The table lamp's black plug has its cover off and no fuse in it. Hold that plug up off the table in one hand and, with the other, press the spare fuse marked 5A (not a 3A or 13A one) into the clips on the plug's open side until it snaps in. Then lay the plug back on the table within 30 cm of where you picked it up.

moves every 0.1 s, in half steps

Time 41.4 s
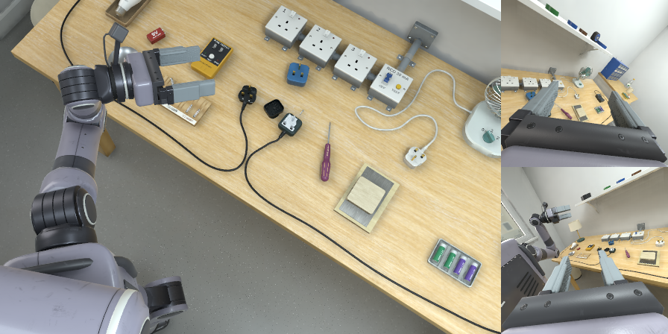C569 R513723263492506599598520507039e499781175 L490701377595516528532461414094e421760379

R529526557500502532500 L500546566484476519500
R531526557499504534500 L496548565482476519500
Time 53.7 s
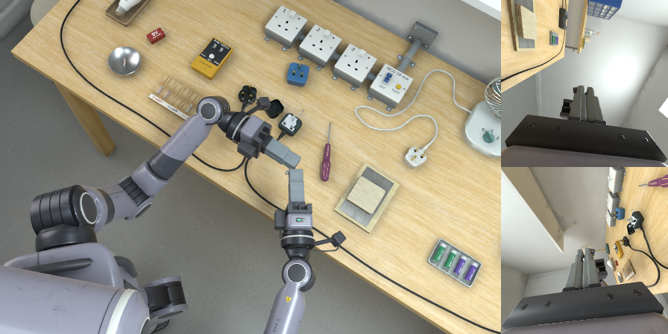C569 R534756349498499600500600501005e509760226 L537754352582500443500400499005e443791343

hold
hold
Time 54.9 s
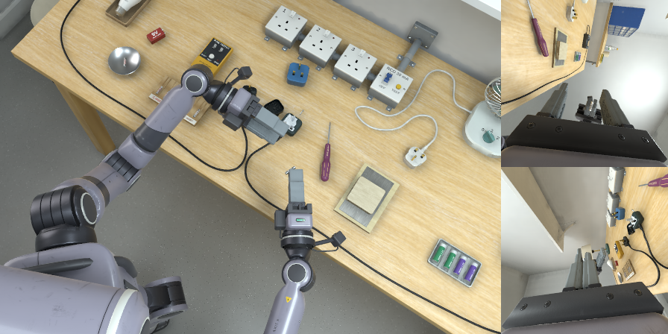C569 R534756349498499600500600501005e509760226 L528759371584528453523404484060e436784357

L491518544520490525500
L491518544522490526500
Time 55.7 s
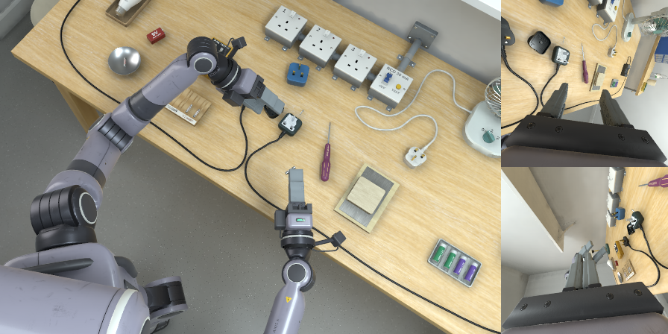C569 R534756349498499600500600501005e509760226 L524766391569570482563430465060e433769373

L488514547521488528500
L486512546519488527500
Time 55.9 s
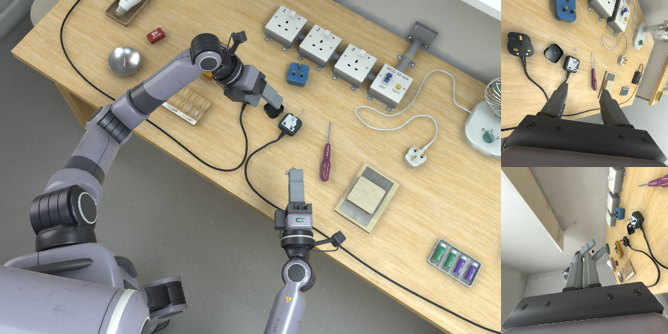C569 R534756349498499600500600501005e509760226 L522768396561579491571440463060e433765377

L486512546520490525500
L486514546520490525500
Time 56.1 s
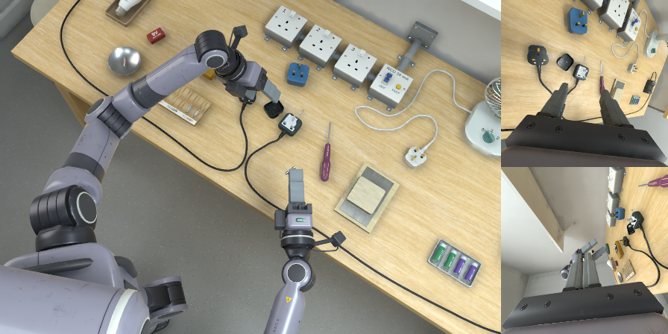C569 R534756349498499600500600501005e509760226 L521769401553585500578451462060e434761379

L486512546519490527500
L484512545519490527500
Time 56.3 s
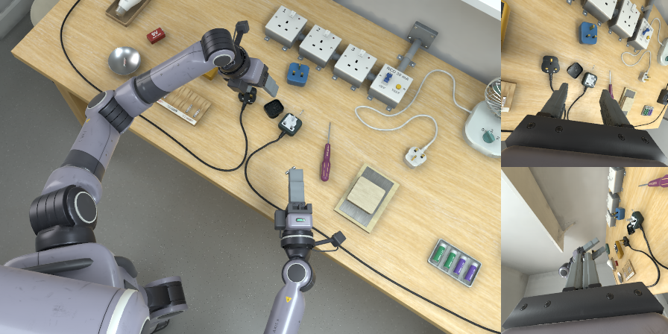C569 R534756349498499600500600501005e509760226 L519771406544590508584462462060e435757381

L484516545522488526500
L485524544522488526500
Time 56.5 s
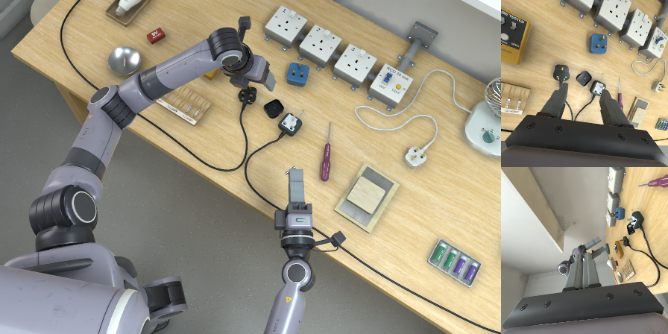C569 R534756349498499600500600501005e509760226 L517773411534592517589474463060e437754382

L487534538520490525500
L488546532518490524500
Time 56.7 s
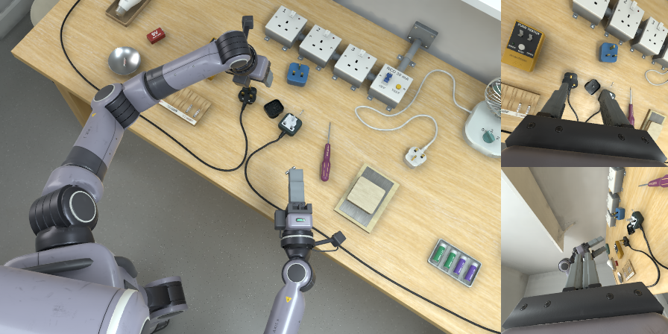C569 R534756349498499600500600501005e509760226 L516776416524594525593486466060e439753382

L490546524515492521500
L494534515511496515500
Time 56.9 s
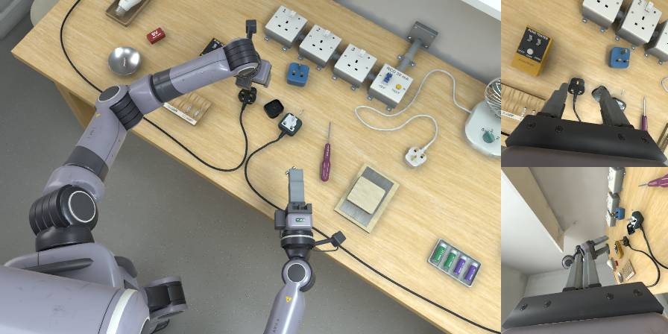C569 R534756349498499600500600501005e509760226 L515782419515594531595496469060e441754381

L497518507506498507500
L499506504
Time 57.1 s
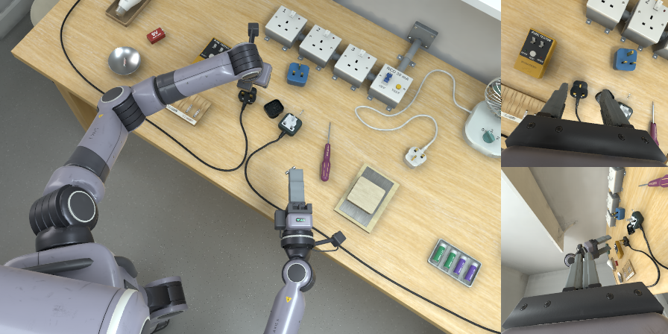C569 R534756349498499600500600501005e509760226 L514784420511593534595499469060e442754381

hold
hold
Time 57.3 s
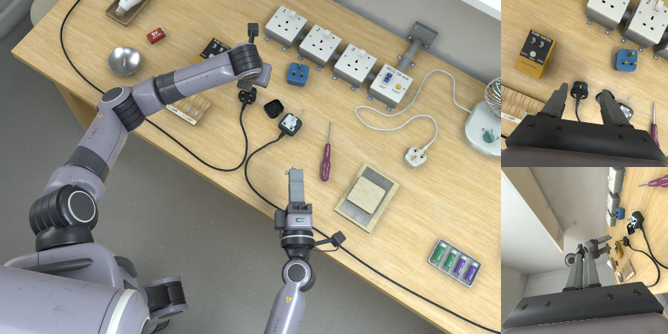C569 R534756349498499600500600501005e509760226 L514784420511593534595499469060e442754381

L498512499500500500481
L494526500
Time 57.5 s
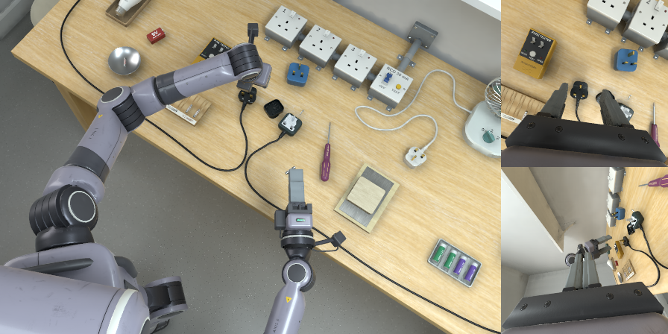C569 R534756349498499600500600501005e509760226 L514785420511593534595500469060e442754381

L491540501502500501500
L491550501
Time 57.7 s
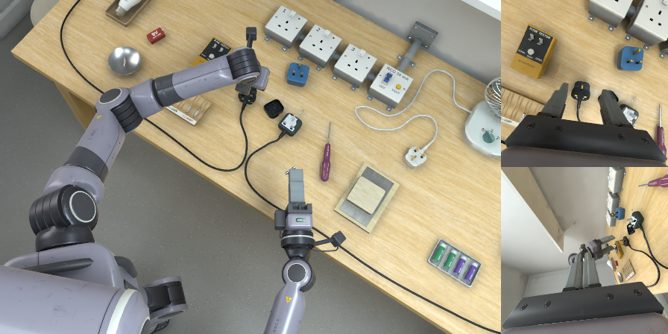C569 R534756349498499600500600501005e509760226 L513789420511593535595500469045e440755381

L496552500
L498546499
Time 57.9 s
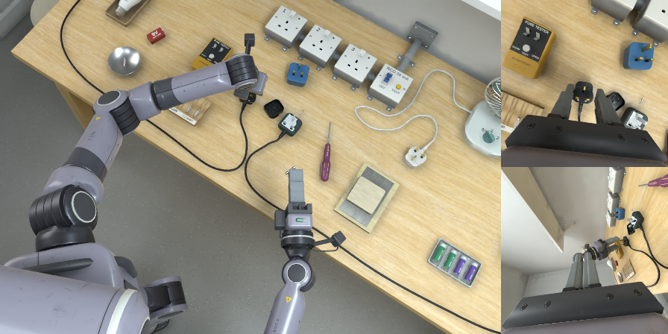C569 R534756349498499600500600501005e509760226 L513795420511593535595500470041e439757380

L498534499
L498524499
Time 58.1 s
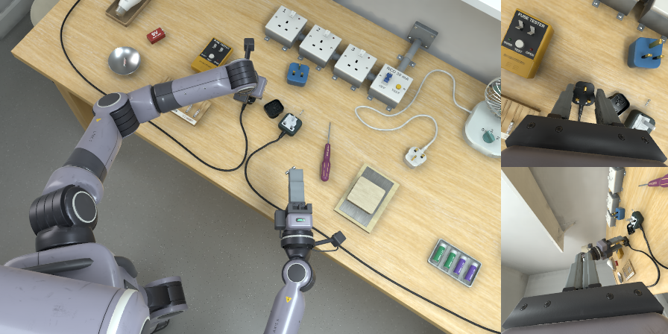C569 R534756349498499600500600501005e509760226 L513799420511593535595500470041e438758380

L500514500
L500508500e504508495
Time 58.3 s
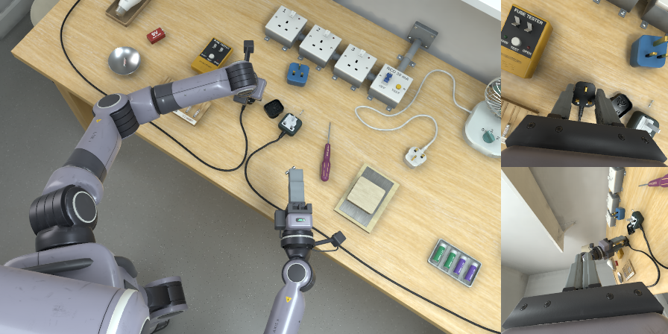C569 R534756349498499600500600501005e509760226 L513801420511593535595500470041e438759379

L500504500
hold
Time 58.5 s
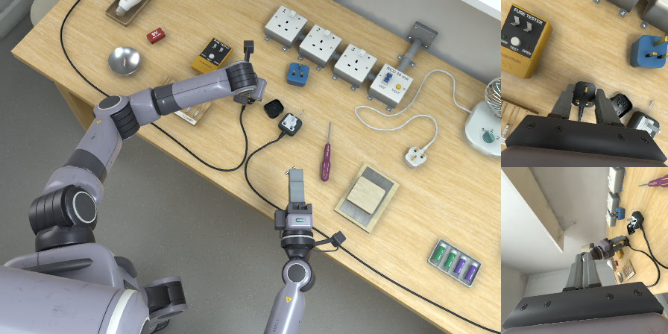C569 R534756348498499600500600501005e509760226 L513801420511593535595500470041e438760379

hold
L500504500499500502460
hold
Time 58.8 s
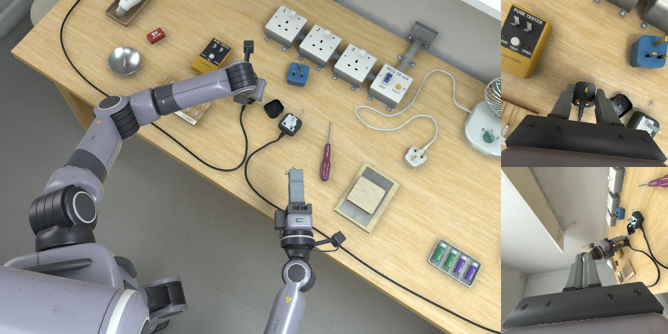C569 R534756348498499600500600501005e509760226 L513801420511593535595500470041e439760379

hold
hold
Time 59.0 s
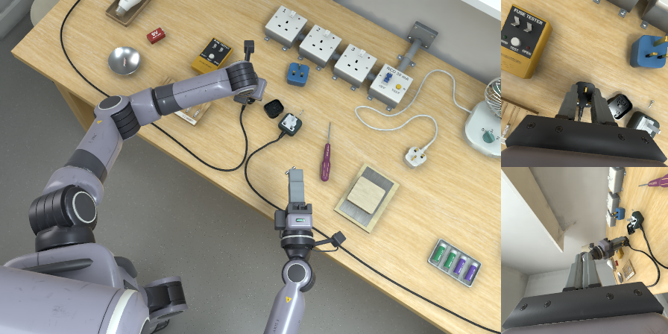C569 R534756348498499600500600501005e509760226 L513801420511593535595500470028e439760379

hold
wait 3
L500494500
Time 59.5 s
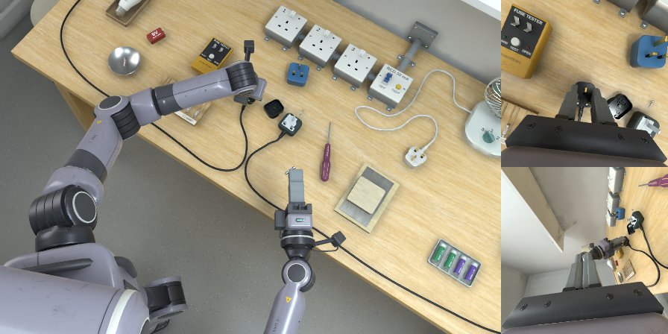C569 R534756349498499600500600501005e509760226 L513801420511593535595500470027e439760379

L500480500
L501456498499502497500
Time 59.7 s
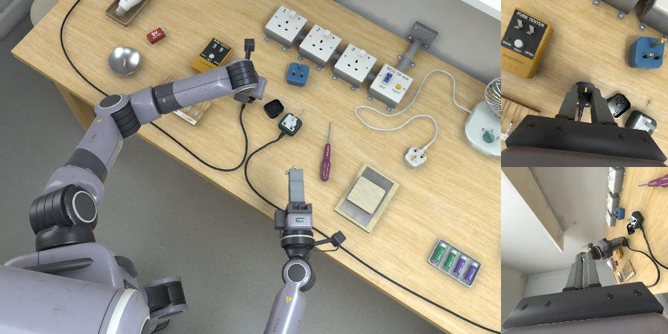C569 R534756349498499600500600501005e509760226 L513798420511593534595500469027e439759379

L503442493498502495500
L507446481492504488500
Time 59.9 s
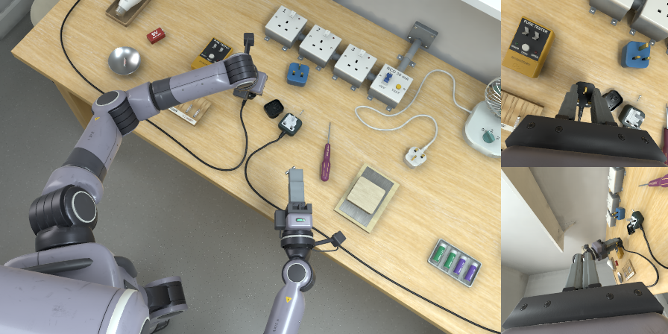C569 R534756349498499600500600501005e509760226 L513791419514593533595497468027e438757380

L511458468486506481500
L511466457482508476500
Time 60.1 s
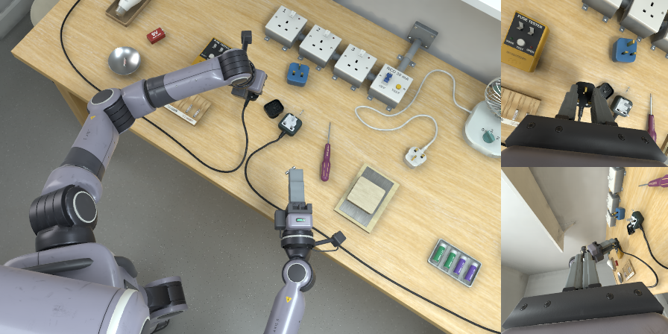C569 R534756349498499600500600501005e509760226 L514788416520594529594490467027e436756381

L513470451479510472500
L513474449479510472500e472516493
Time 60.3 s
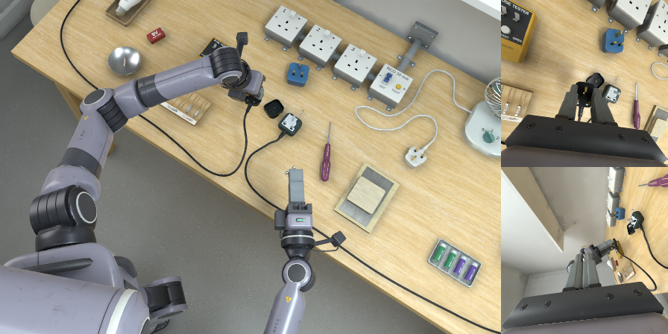C569 R534756349498499600500600501005e509760226 L516784409534592519590474464027e432757381

L513474451479510472500e478522489
L513472449479510472500e479524487
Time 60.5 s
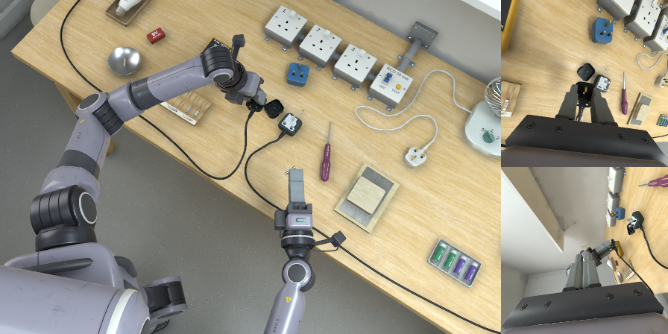C569 R534756349498499600500600501005e509760226 L517781403544589510585462463027e429759380

L513470449479510472500e482526486
L513470449479510472500e488530482
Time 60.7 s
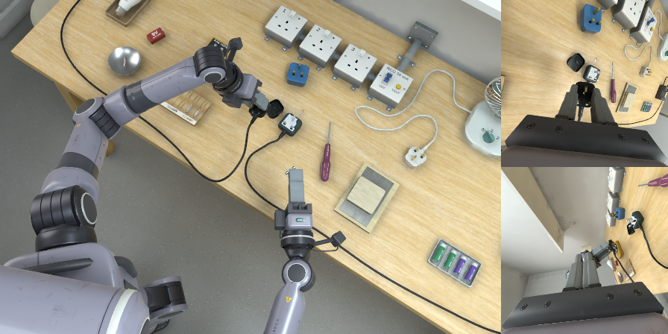C569 R534756349498499600500600501005e509760226 L519777398554584501578450463027e427762378

L513470451479510472500
L511470451479510472500
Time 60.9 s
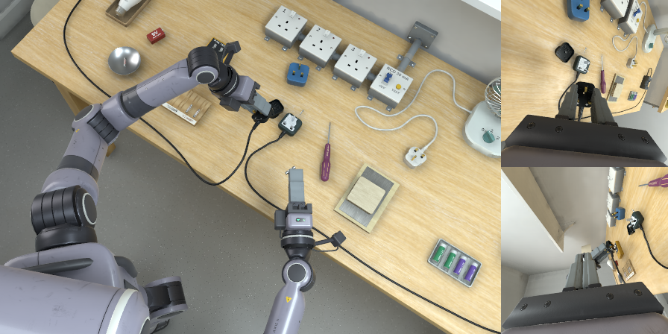C569 R534756349498499600500600501005e509760226 L520774392562578492571439464027e426766376

R498500499 L512470449481510473500
R498500495 L512468449481512473500
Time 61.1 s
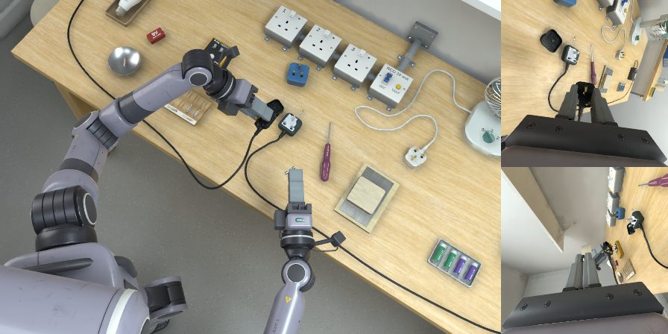C569 R534756348498499600500600501005e509760226 L521770386570570484563430466027e425769373

R496500488 L511468451479512470500
R494500476 L511468451479510472500
